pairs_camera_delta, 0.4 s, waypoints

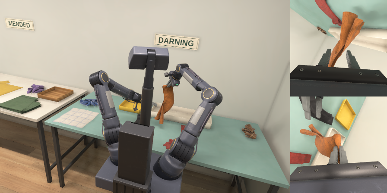R 180 -88 1418, -32 45 83, -25 -89 38, 5. L 68 64 1447, 82 35 46, -49 0 87, 44. Base. Camera 861, 8 -92 -40

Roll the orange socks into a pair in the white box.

R: position x=+0 y=+0 z=+0 rotation rx=+0.0 ry=+0.0 rz=-0.1 grip=+1 | L: position x=+32 y=-22 z=-1 rotation rx=-38.5 ry=-10.9 rz=-31.9 | base forward=+0 left=+0 turn_left=+0.0
